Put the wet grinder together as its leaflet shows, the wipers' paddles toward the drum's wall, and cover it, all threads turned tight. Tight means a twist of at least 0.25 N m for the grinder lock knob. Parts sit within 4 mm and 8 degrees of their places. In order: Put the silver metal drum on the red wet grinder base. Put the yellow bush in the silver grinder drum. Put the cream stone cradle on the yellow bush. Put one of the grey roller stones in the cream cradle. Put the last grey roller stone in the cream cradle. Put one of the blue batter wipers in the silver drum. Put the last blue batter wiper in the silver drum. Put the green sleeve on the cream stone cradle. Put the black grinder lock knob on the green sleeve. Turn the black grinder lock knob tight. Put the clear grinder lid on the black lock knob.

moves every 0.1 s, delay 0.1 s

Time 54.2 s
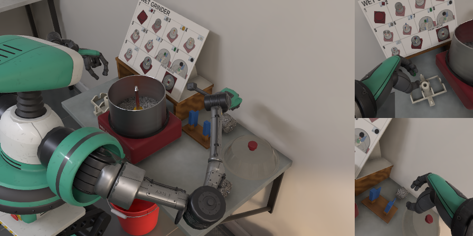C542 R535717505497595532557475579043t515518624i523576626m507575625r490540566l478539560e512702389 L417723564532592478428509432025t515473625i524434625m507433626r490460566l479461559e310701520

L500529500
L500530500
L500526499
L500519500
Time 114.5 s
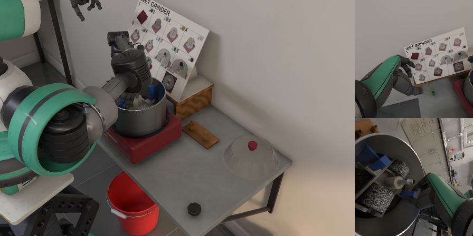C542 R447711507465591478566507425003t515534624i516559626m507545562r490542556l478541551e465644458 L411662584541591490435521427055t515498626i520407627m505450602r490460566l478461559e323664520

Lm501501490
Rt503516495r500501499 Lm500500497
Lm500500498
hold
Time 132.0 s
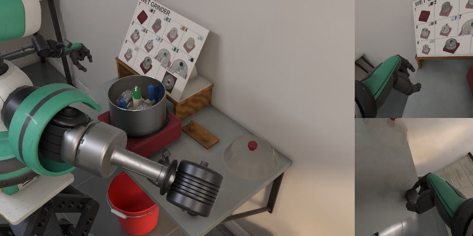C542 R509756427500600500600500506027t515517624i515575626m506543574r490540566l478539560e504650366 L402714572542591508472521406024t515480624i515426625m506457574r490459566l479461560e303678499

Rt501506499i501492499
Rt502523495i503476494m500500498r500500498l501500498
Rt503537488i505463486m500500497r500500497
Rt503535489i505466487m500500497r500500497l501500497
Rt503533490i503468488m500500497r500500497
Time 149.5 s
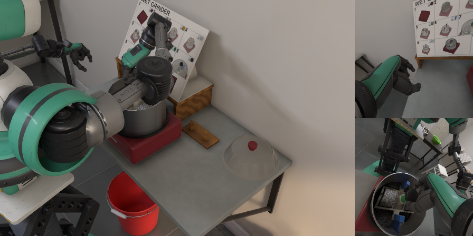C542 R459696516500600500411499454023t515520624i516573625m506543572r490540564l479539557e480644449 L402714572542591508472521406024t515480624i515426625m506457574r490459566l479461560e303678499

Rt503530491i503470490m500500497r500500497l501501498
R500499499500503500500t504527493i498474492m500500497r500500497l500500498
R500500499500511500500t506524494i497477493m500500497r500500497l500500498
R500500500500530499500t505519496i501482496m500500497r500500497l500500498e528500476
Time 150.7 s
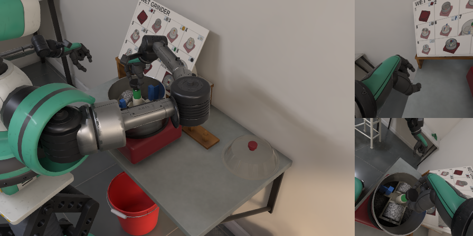C542 R458696517500600500441500580023t516521624i515574625m506545563r490542557l478542551e503640421 L402714572542591508472521406024t515480624i515426625m506457574r490459566l479461560e303678499

R502501499500543500500t501512498e501487497
R502501499500543499500t501511498i502484497r500501499
R503502499500547499500t501510498i502485497
R503502499499553499500t500509498
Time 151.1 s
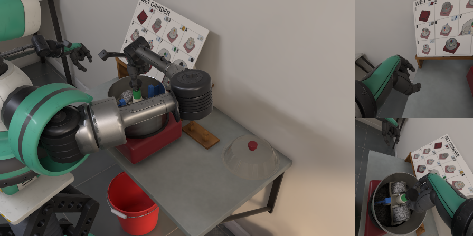C542 R458696517499600500505500600023t517522624i515575626m506545563r490543556l478542551e503634421 L402714572542591508472521406024t515480624i515426625m506457574r490459566l479461560e303678499

R503501499499558499500t499510498e482498533
R502501499499559498500t499513497i501480496
R502501498499560498500t499516496i501478495e470501543
R502501498499560498500i502479495
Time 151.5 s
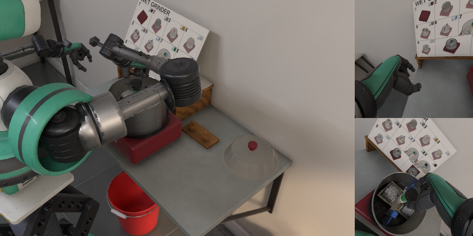C542 R458696517499600501576501565024t518521624i515574625m506545563r490543556l478542551e495634435 L402714572542591508472521406024t515480624i515426625m506457574r490459566l479461560e303678499

R502501497499560498500i502481496
R502501497498559499500t498516497i502483496e461505537
R501501497498559499500e459489532
R501501497499559499500e459489529
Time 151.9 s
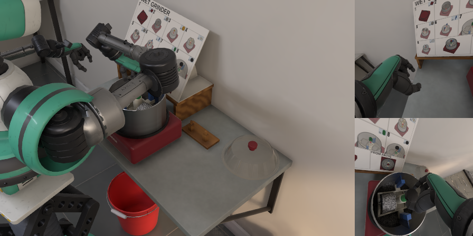C542 R459696517499600501599501488024t518519624i516572625m506545563r490543556l478542551e480634450 L402714572542591508472521406024t515480624i515426625m506457574r490459566l479461560e303678499

R500500497499560499500
R500501497499559500500e465504519
R500500497499547500500t499510499i501491499e471497514
Rt500501500i500499500
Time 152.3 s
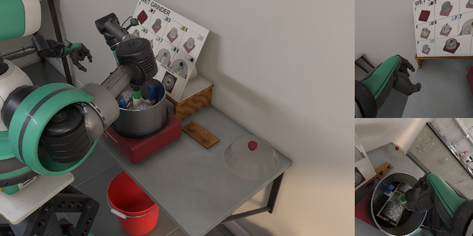C542 R459696517500600501567501426025t517519625i516572625m506545563r490543556l478542551e469635456 L402714572542591508472521406024t515480624i515426625m506457574r490459566l479461560e303678499

R499501498499494500500t501500500i500501500e502501499
R500501498499466500500t501499500i500502500e520506491
R500501499499448500500t500499500i500502500
R501499499500441500500t499498500i500503500
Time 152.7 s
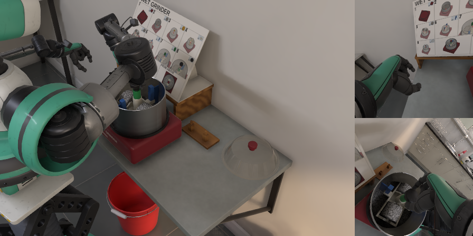C542 R459697517500600500585500447029t518516625i516574625m506545563r490543556l478542551e472634455 L402714572542591508472521406024t515480624i515426625m506457574r490459566l479461560e303678499

R500499499500441500500t499496499i500505500m500499504r500499502l500499501
R500500499500442500500t498497499m500499507r500498506l500500503
R500500499500442500500t498499500i499503500m500499507r500499505l500499504e535486469
R500500499500442500500m500500506r500499503l501497504
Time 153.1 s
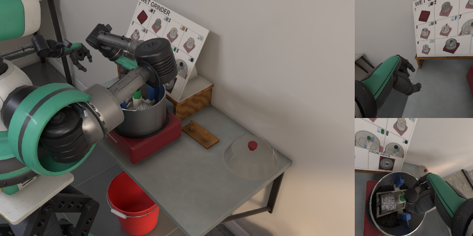C542 R459697516500600500598500518034t516513624i516579625m506543569r490541560l478541553e482630447 L402714572542591508472521406024t515480624i515426625m506457574r490459566l479461560e303678499

R500500499500442501500m500500504r500500502l501498505e533491462
R500499500500441501500r500500502
R500499500500442501500r500500502e527496460
R500500499500443501500m500500501r500500502l500500501
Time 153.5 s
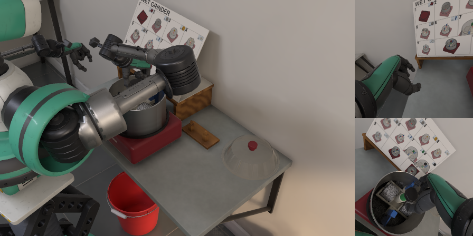C542 R459697516501600499544501590034t516513625i515580625m506543574r490541563l479539559e498626429 L402714572542591508472521406024t515480624i515426625m506457574r490459566l479461560e303678499

R500499500500447501500r500500502l500500501
R501500501500453502500
R501499502501458502500r500499501e506507490
R502499501501461502500r500499501
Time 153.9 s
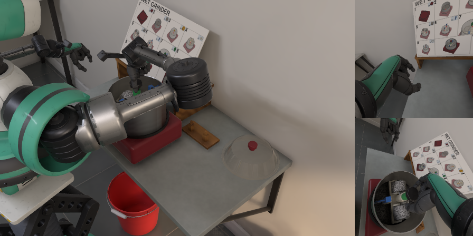C542 R459697516501600499477501597034t516513625i515580625m506543574r490541565l478539560e503627420 L402714572542591508472521406024t515480624i515426625m506457574r490459566l479461560e303678499

R501499501501461501500
R500499501500460501500e500537505
R500500501500457501500e494542514
R501501500499451501500
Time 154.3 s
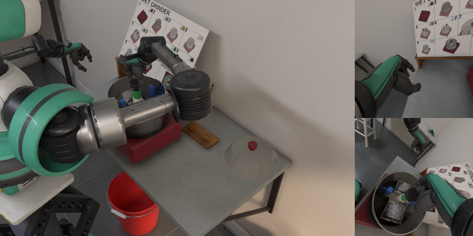C542 R459696516501600500434501575034t516513625i515580625m506543574r490540566l479539560e504635421 L402714572542591508472521406024t515480624i515426625m506457574r490459566l479461560e303678499

R500500501500446501500
R499500501500443501500
R499499501500441500500t499504500i500496500e462502549
R499499500500441499500t499505500i500495500
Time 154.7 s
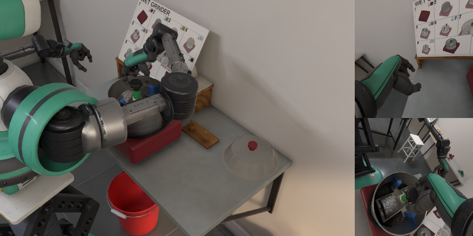C542 R459697516500600500400500499033t515514625i515579625m506543574r490540566l479539560e492646438 L402714572542591508472521406024t515480624i515426625m506457574r490459566l479461560e303678499

R500498500500449499500t500505500i500495500
R499499500499471500500t500505500i500495500
R500499500499490499500t501504499
Rt502522495i503480495m500500498r500501498l500500498
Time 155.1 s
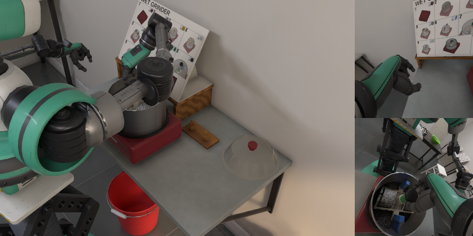C542 R459697516499600500411499454026t515517625i515574625m506543574r490540566l479539560e481645449 L402714572542591508472521406024t515480624i515426625m506457574r490459566l479461560e303678499

Rt503536488i505466488m500500497r500500497l501500497
R500499500500501499500t503533489i505468488m500500497r500500497
R500499500500504499500t502530491i504470490m500500497r500500497l501501497
R500500499500514499500t502526493i504474492m500500497r500500497e514499489
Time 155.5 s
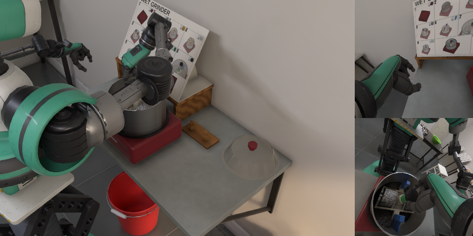C542 R459696517500600500411500455023t516520624i516573625m506543571r490540563l479539557e480644450 L402714572542591508472521406024t515480624i515426625m506457574r490459566l479461560e303678499

R501500499500533500500t501522495i503478495m500500497r500500497l500500498
R501500500500550500500t500516497i503484497m500500497r500500497l500500498e543501457
R501500499500558500500t501511498i501488498m500500497l500500498
R501500499501559500500t501508499i500491499m500500497r499501497l500501498
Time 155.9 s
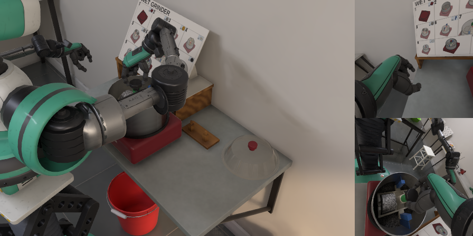C542 R459696516501600499401501514024t514520624i516574625m507543567r491540559l479540553e494645435 L402714572542591508472521406024t515480624i515426625m506457574r490459566l479461560e303678499

R501501500501557500500t502507499i500492499m500500497e529490456
R501501500501554500500i501491498m500501498r500501499l500501499
R502501499500549500500r500502499l500501499
R502501499500545500500t502509499i501488498m500501499
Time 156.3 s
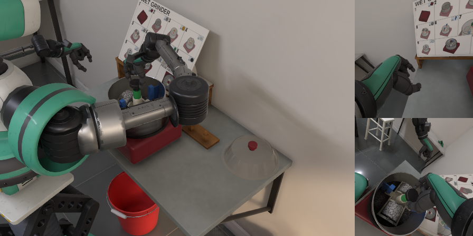C542 R459696517501600500431501572024t515520624i515574625m507544564r490541557l478541552e502641423 L402714572542591508472521406024t515480624i515426625m506457574r490459566l479461560e303678499

R502501499500543500500t502514497i501481496m500501500
R501501499500543500500t503521495i503474494
R502501499500544499500t502520495
R502501499500548499500t502519496i503477495m500500499
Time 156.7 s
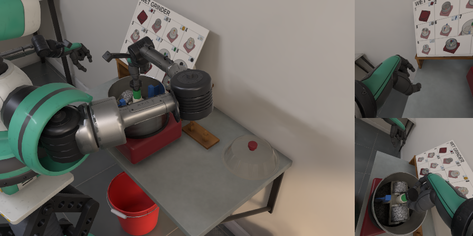C542 R459696517499600499484500599023t516522624i515575625m506545564r490543556l478542551e504634419 L402714572542591508472521406024t515480624i515426625m506457574r490459566l479461560e303678499

R502502498500554499500t501517496i501479495
R502502498500558499500t501515497i501480496
R502501499499560498500t500513497i501481496e474502542
R502501499499560498500t499512497i502483496
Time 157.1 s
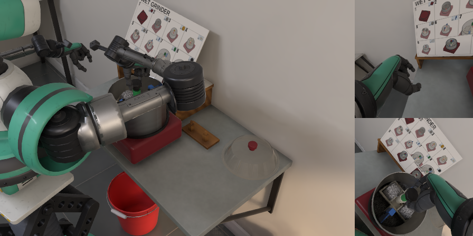C542 R459696517499600501564500577024t518521624i515574625m507545563r490543556l478542551e497634432 L402714572542591508472521406024t515480624i515426625m506457574r490459566l479461560e303678499

R502501498499560499500t498511498i501485497e465508543
R501501498499559499500i501486498
R501501497498559499500t499516497i502483497e461501535
R500501497498559499500t499518496i502483496e458488532
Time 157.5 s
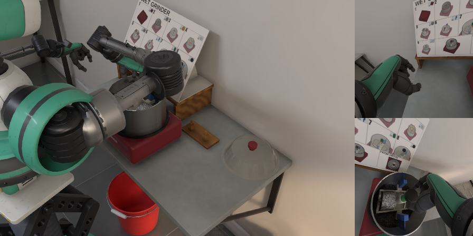C542 R459696517499600501600501504025t517519625i515573625m507545563r490543556l478542551e483636447 L402714572542591508472521406024t515480624i515426625m506457574r490459566l479461560e303678499

R500500498499559499500t498516497i501485497e460491527
R500500498500559499500t498515497i501487497e464504522
R500501498499559500500t498513498i501488498e465505518
R500500498499543500500t499506499i500494499e473498512
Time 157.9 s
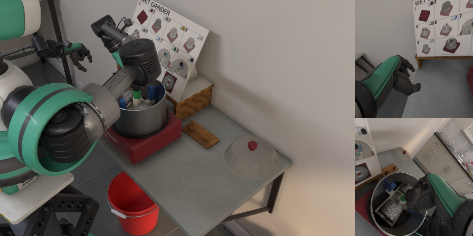C542 R459697517500600500570500429025t517518625i516572625m507545563r490543556l478542551e468635457 L402714572542591508472521406024t515480624i515426625m506457574r490459566l479461560e303678499

R500500499500517500500t501501500i500501500
R500501498500486500500t501500500e509501496
R500501498500461501500t501499500i500502500e525505489
R500500499500447501500t500499500i500502500
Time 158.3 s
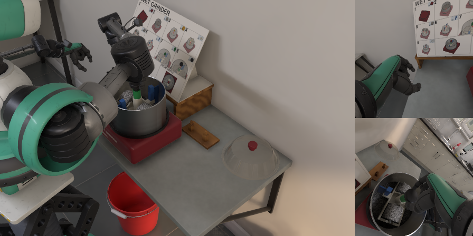C542 R459697516500600500570500428028t518516625i516573625m507545563r490543556l478542551e467634457 L402714572542591508472521406024t515480624i515426625m506457574r490459566l479461560e303678499

R501499500500442500500t499498500i500503500
R501499500500441500500t498496500i500506500m500499505r500499504l500499503
R500500500500441500500t498497500m500498507
R500500500500442500500t498499500m500498507r500497504l501497504e534485469
